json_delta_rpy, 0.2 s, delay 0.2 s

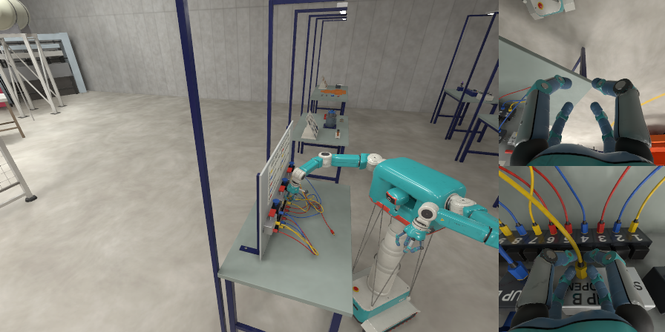R 600 -417 207, 18 -17 -97, 98 4 17, 20, tips 0 -16 122, 12 0 121, 0 17 122, -21 0 122. L 378 267 319, 20 -5 -98, -54 83 -15, 44, tips 0 28 123, 29 0 123, 0 -29 123, -29 0 123. Base. Camera 1360 758 1230, -32 -81 -48, -92 38 -2

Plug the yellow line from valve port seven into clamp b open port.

{"right": {"position": {"x": -0.6, "y": 0.8, "z": 1.6}, "grip": 0.36, "index": {"index_x": 0.3, "index_y": 0.0, "index_z": -0.3}, "middle": {"middle_x": 0.0, "middle_y": 5.1, "middle_z": -0.1}, "ring": {"ring_x": -2.3, "ring_y": 0.0, "ring_z": -0.3}}}
